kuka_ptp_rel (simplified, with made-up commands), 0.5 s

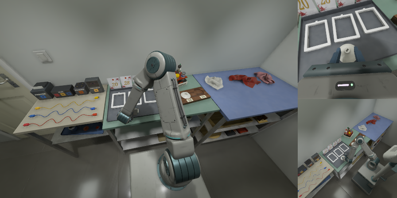R joints -1 44 42 134 61 -66 151, 504 182 68, 75 -17 -64, -22 -98 0, 42. Torso joints 554. Base. Camera 1 137 714, 66 -12 -74, -17 -98 0

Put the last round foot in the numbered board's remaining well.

PTP_REL {A1 -0.63, A2 3.85, A3 -2.22, A4 -1.87, A5 -3.28, A6 -0.87, A7 1.15}
